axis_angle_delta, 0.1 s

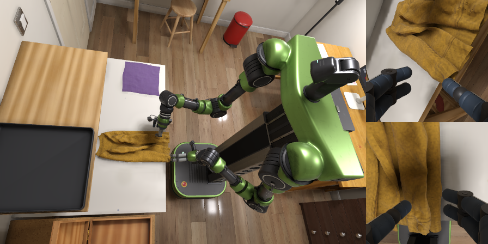R 474 -87 888, 15 8 -98, 9 -99 -7, 40, tips 0 -29 145, 12 28 147, -12 29 147. L 367 65 883, 78 -9 -62, -60 -36 -71, 40, tips 0 29 146, 12 -28 147, -12 -28 147. Base. Camera 629 365 2041, -24 -40 -89, -97 3 25

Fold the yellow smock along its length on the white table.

right position: 1.1 -0.1 0.2; rotation: 0.06 -0.87 0.50 1.5; gripper: 4.0; thumb: 0.0 0.0 0.0; index: 0.0 0.0 0.0; middle: 0.0 0.0 0.0
left position: 2.0 0.6 1.2; rotation: -0.60 0.49 0.63 10.4; gripper: 4.0; thumb: 0.0 0.0 0.0; index: 0.0 0.0 0.0; middle: 0.0 0.0 0.0
base: 0.0 0.0 0.0
